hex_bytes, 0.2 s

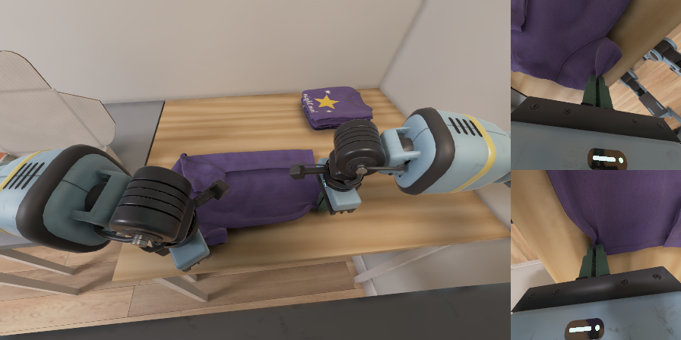R 166 441 235, 1 100 4, -13 -4 99, 4. L -122 416 133, -2 99 10, 53 10 -84, 3. Base. Head -5 52. Camera 460, 0 79 62, 100 0 0

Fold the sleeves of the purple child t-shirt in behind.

8018027D283380C81BFD18297B676E80581B84AFF3800800800800800
